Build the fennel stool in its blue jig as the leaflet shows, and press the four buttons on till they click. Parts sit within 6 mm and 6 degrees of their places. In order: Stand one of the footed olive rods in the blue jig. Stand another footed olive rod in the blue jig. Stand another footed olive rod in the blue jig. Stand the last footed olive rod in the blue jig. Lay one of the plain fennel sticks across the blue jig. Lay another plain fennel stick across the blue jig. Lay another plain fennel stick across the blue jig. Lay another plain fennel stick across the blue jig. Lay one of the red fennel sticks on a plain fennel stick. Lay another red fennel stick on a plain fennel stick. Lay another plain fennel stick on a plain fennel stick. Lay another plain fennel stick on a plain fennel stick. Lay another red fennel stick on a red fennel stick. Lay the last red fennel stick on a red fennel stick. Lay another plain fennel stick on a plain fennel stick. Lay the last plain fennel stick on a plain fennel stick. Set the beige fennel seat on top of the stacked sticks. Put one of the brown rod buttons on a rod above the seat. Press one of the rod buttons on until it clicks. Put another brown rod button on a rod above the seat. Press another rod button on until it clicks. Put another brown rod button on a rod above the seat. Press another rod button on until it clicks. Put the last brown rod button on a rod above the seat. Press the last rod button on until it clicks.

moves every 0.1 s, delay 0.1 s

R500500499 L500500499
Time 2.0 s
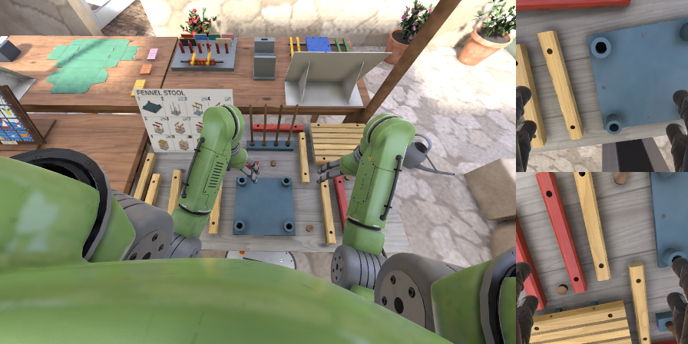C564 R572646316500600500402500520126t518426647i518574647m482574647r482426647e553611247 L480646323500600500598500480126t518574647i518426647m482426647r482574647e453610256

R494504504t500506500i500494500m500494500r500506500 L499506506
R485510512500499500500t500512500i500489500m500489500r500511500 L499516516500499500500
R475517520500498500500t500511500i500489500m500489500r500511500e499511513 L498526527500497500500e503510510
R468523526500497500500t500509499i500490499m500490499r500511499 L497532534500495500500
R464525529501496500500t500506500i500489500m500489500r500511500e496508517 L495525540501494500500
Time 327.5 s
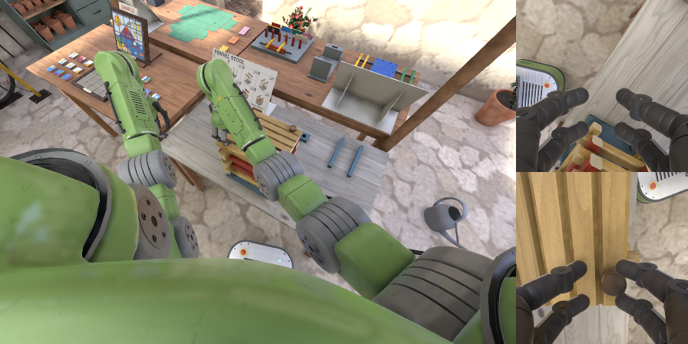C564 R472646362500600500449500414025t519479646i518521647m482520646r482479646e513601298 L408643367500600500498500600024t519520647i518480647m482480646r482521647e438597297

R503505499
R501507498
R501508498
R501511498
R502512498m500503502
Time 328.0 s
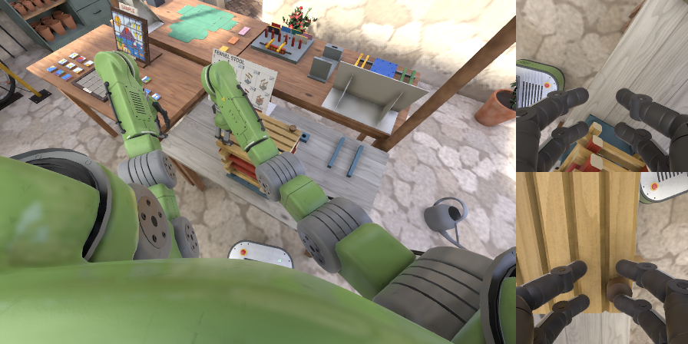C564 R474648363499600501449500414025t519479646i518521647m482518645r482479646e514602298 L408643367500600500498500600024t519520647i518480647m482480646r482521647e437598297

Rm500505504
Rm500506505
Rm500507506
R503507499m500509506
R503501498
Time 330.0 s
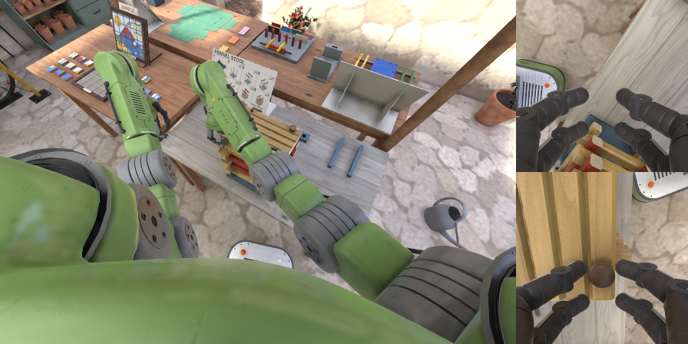C564 R468646360500600500449500414025t519479646i518521647m482521647r482479646e511600297 L408643367500600500498500600024t519520647i518480647m482480646r482521647e438597297

L501499499
hold
R501500498t500502500i500497500m500497500r500503500
R501507498t500505500i500495500m500495500r500505500
R501513498i500495500m500495500
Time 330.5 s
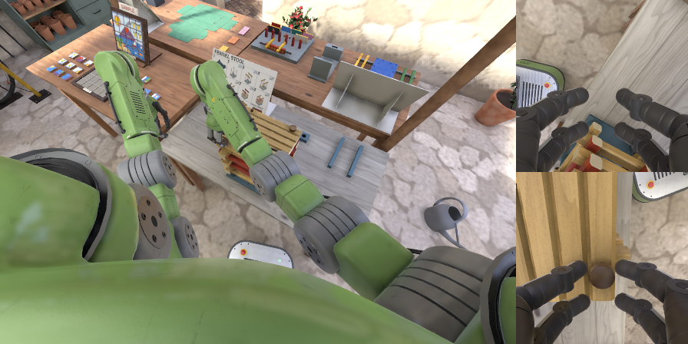C564 R468646360500600500449500414023t519480646i518519647m482519647r482481646e511600297 L408643367500600500498500600024t519520647i518480647m482480646r482521647e438597297

R501512499t500505500i500495500m500495500r500505500
R501508499t500505500i500495500m500495500r500505500
Rt500505500i500495500m500495500r500505500
R502501498t500505500i500495500m500495500r500505500
Rt500505500i500495500m500495500r500505500
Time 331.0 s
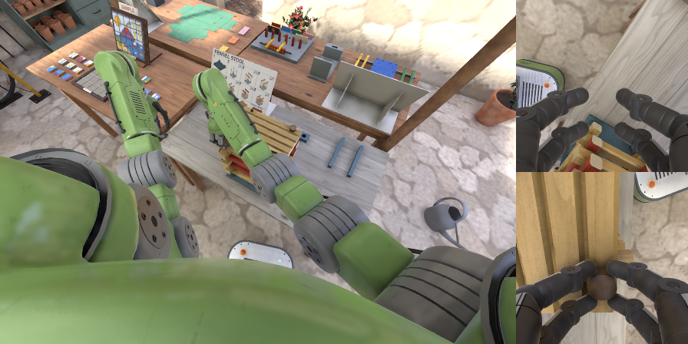C564 R468651360500600500449500414007t519488646i518512647m482512647r482488647e511601296 L408643367500600500498500600024t519520647i518480647m482480646r482521647e438597297

Rt500505500i500495500m500495500r500505500
Rt500505500i500495500m500494500r500500499
Rt500501499i500497498m500496498r500504498
Rt500504498i500492496m500492496r500508497
Rt500504497m500492495r500509496
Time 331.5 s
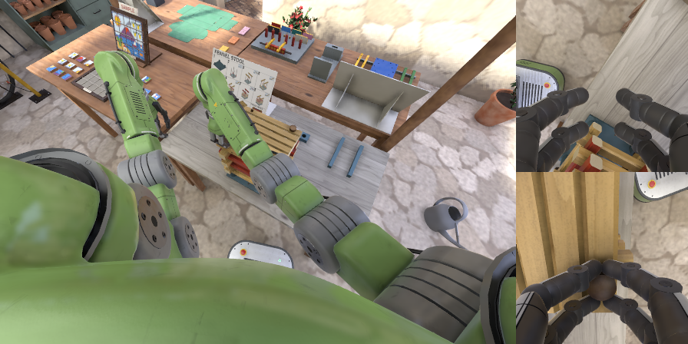C564 R468651360500600500449500414000t519493647i518508647m482508647r482491646e511602296 L408643367500600500498500600024t519520647i518480647m482480646r482521647e438597297

Rt500505498i500492497r500509497
Rm500492497
R501497498m500493497
R501496498
R501495498m500492497r500508497
R501495498
Rt499505498
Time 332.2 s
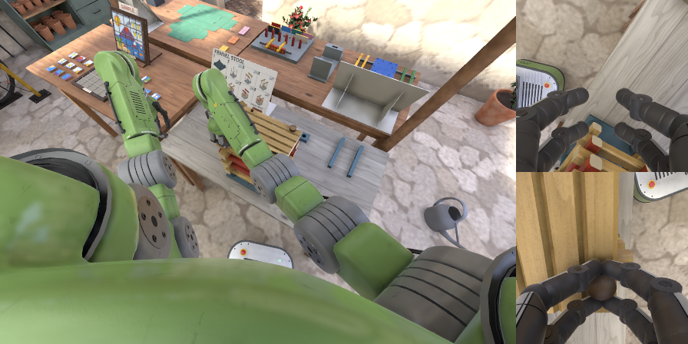C564 R468651360500600500449500414000t519494646i518507647m482506646r482493646e511601296 L408643366500600500498500600024t519520647i518480647m482480646r482521647e438597297

Ri500491496
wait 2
Rt500504498i500493497m500494497r500506497
Rt500497500i500502499m500502499r500498499
Rt500489500i500511500m500511500r500490500
Rt499487500i500513500m500514500r500487500
R502498498t499488500i500513500m500513500r500488500
Rt500495500i500507500m500507500r500494500
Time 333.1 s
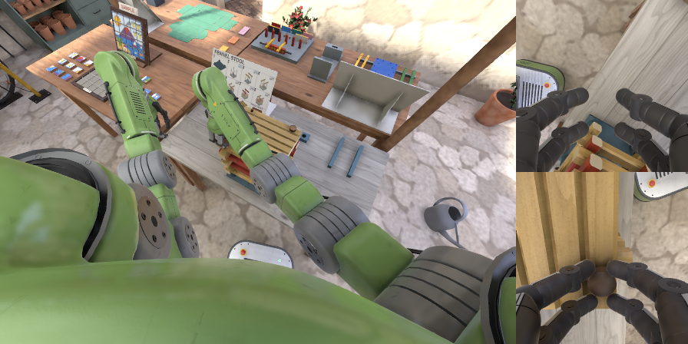C564 R468650360500600501449500414014t519484646i518515646m482514646r482485646e511601296 L408643366500600500498500600024t519520647i518480647m482480646r482521647e438597297

Rt500499500i500502500m500502500
hold
hold
hold
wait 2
R501494498
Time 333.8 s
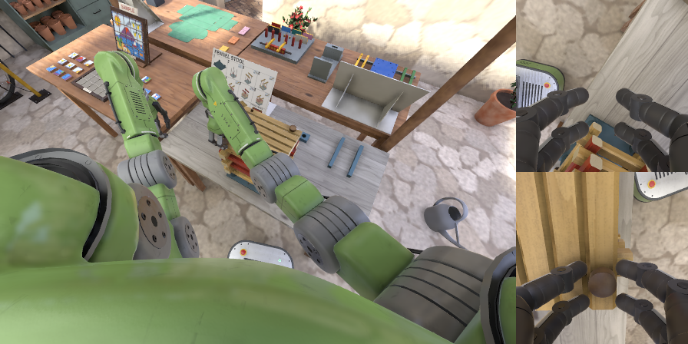C564 R468650360500600500449500414025t518479646i518521646m482521646r482479646e511601297 L408643367500600500498500600024t519520647i518480647m482480646r482521647e438597297

R501485498
R508477496
R520474492
R534477487
R545480483500498500500
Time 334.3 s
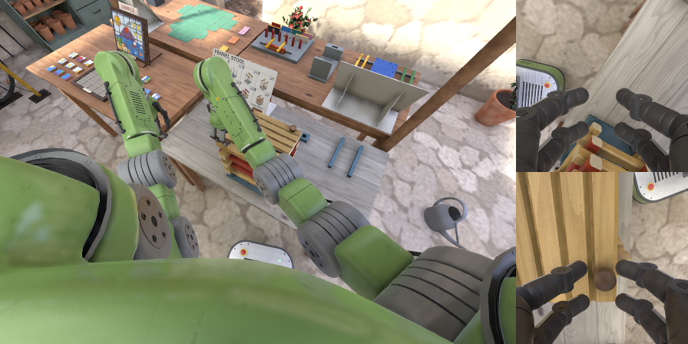C564 R473641358500600501449501414025t518479646i518521646m482521646r482479646e513601296 L408643367500600500498500600024t519520647i518480647m482480646r482521647e438597297

R553487480499495500500
R556496480499493499500
R556504480499493499500
R555509481499492499500
R555511482498491498500
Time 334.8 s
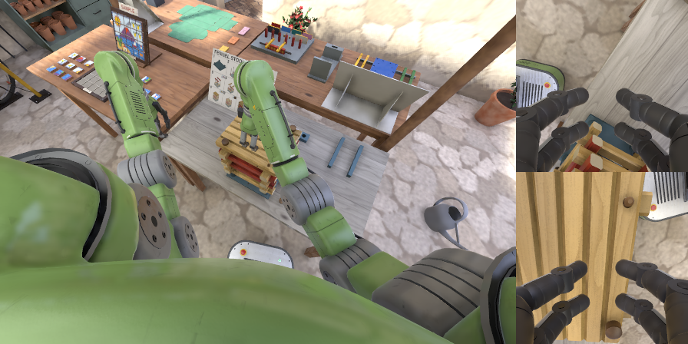C564 R499638350498600502458501409025t518479646i518521646m482521646r482479646e528605285 L407643367500600500498500600024t519520647i518480647m482480646r482521647e437597297

R556513482498491498500
R555515482499491499500
R554517481499490499500
R553519480499490499500
R552522479499490499500
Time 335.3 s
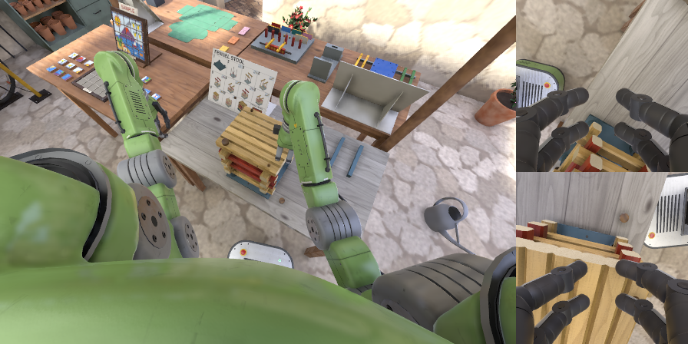C564 R525644342499600501472501404025t518479646i518521646m482521646r482479646e543610271 L407643367500600500498500600024t519520647i518480647m482480646r482521647e437597297

R546527477500490499500
R535533475500491499500
R516538476499492499500
R494541478499493499500
R479544482500493499500
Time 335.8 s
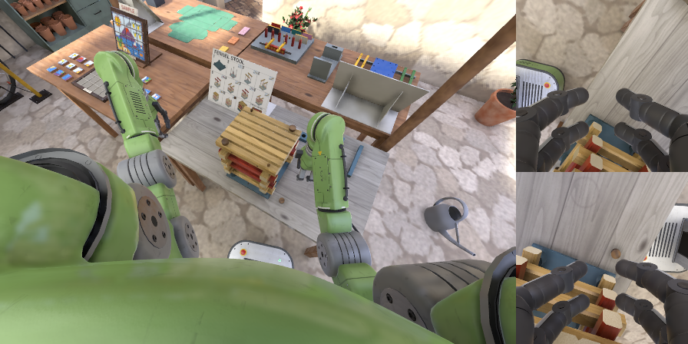C564 R543662330500600500489500401025t518479646i518521646m482521646r482479646e549620257 L407643367500600500498500600024t519520647i518480647m482480646r482521647e437597298

R474548486500493500500
R477551489500495500500
R483552492501497500500
R488554494
R493555496
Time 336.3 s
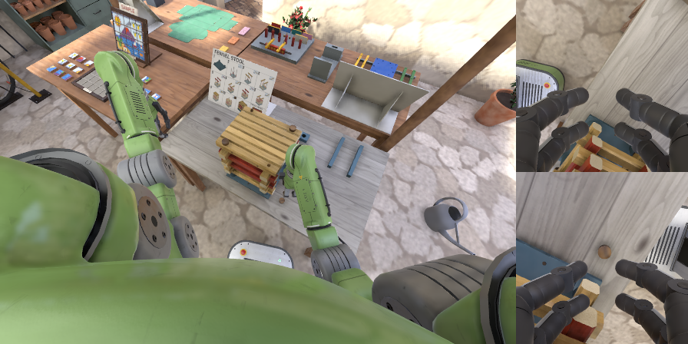C564 R532688324501600500499500400025t518479646i518521646m482521646r482479646e549632249 L407643367500600500498500600024t519520647i518480647m482480646r482521647e437597298

R496550497501500501500
R498539498
R499524499
R501510499
R501502499
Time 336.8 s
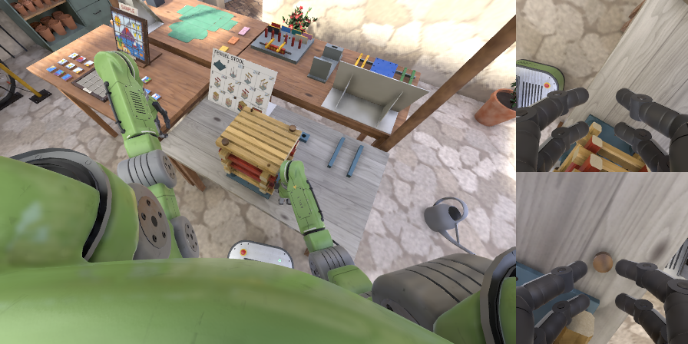C564 R530709323500600500499500400025t518479646i518521646m482521646r482479646e548637248 L407643367500600500498500600024t519520647i518480647m482480646r482521647e437598297

hold
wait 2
Re499483505
R501499501
hold
hold
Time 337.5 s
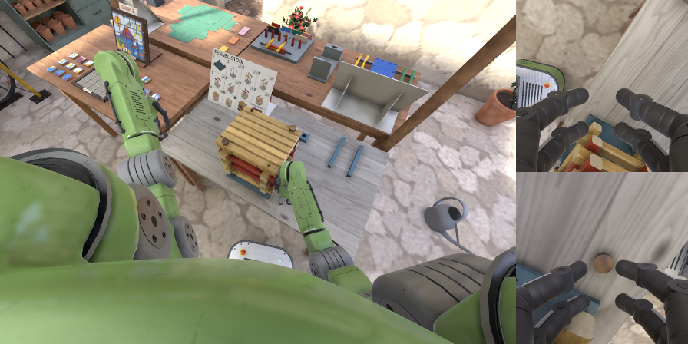C564 R530709323500600501499501400025t518479646i518521646m482521646r482479646e548637248 L407643367500600500498500600024t519520647i518480647m482480646r482521647e437597298

hold
R500510498
R500521497
R500529497
R499530498500500501500
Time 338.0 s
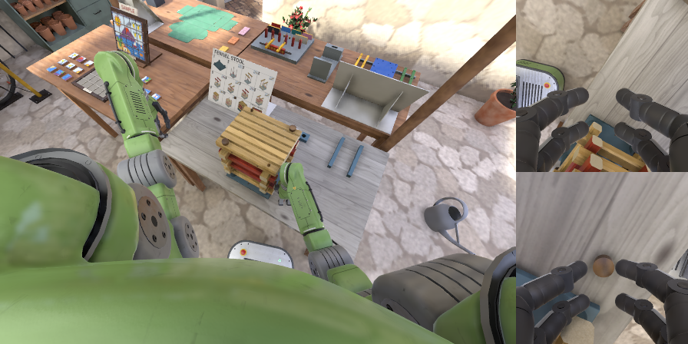C564 R530712323500600500499500400025t518479646i518521646m482521646r482479646e548638249 L407643367500600500498500600024t519520647i518480647m482480646r482521647e437598298

R499525498
R500517498
R501508499
R501502499
hold
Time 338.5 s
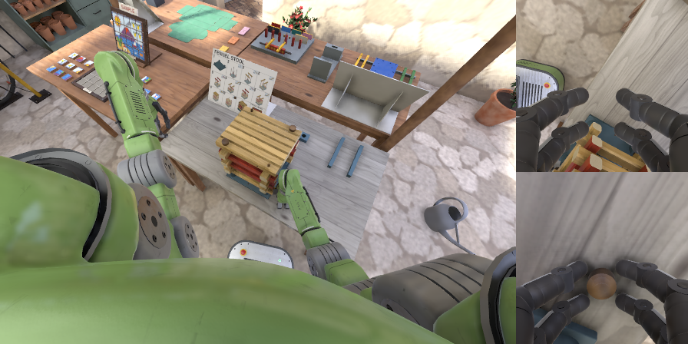C564 R530724323500600500499500400025t518480646i518521646m482521646r482480646e548639251 L407643367500600500498500600024t519520647i518480647m482480646r482521647e437597297

hold
Rt500502500i500498500m500498500r500502500
Rt500504500i500496500m500496500r500504500
Rt500504500r500504500
Rt500504500i500496500m500496500r500504500
Rt500504500i500496500m500496500r500504500
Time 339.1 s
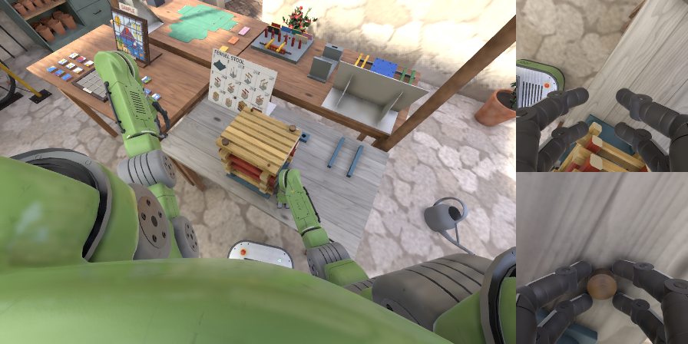C564 R530724323500600500499500400017t518483646i518517646m482517646r482483646e548639251 L407643367500600500498500600024t519520647i518480647m482480646r482521647e437597298

Rt500504500i500496500m500496500r500504500
Rt500504500i500496500m500496500r500504500
Rt500504500i500496500m500496500r500504500
Rt500504500i500496500m500496500r500504500
Rt500504500i500496500m500496500r500504500
